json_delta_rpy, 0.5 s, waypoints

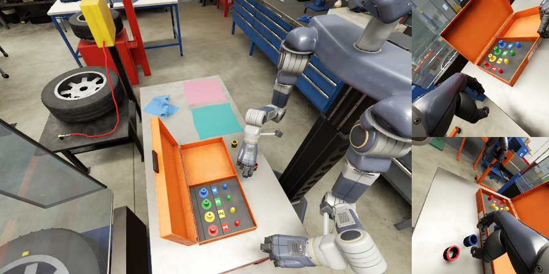R 321 33 73, 0 0 -100, 50 87 0, 45, tips 15 17 124, 24 77 125, 6 77 125, -10 40 66, -21 39 60. L 376 358 144, 0 0 -100, -90 43 0, 33, tips 15 -23 125, 23 -71 126, 7 -71 125, -10 -40 66, -22 -39 60. Base. Camera 609 397 817, -16 -61 -77, -97 26 -1

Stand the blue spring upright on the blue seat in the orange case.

{"right": {"position": {"x": -1.1, "y": -0.1, "z": -38.2}, "rotation": {"roll": 0.1, "pitch": 0.0, "yaw": -0.1}, "thumb": {"thumb_x": 0.1, "thumb_y": -0.2, "thumb_z": 0.0}, "index": {"index_x": 0.0, "index_y": -0.1, "index_z": 0.0}, "middle": {"middle_x": 0.6, "middle_y": -0.1, "middle_z": -0.1}, "ring": {"ring_x": -0.1, "ring_y": -0.3, "ring_z": -0.2}, "little": {"little_x": -0.5, "little_y": 0.1, "little_z": -0.6}}, "left": {"position": {"x": 0.0, "y": 0.2, "z": -0.1}, "thumb": {"thumb_x": -0.1, "thumb_y": -0.1, "thumb_z": 0.0}, "middle": {"middle_x": 0.0, "middle_y": 0.1, "middle_z": 0.0}, "ring": {"ring_x": 0.0, "ring_y": 0.0, "ring_z": -0.6}, "little": {"little_x": 0.2, "little_y": 0.1, "little_z": 0.0}}}
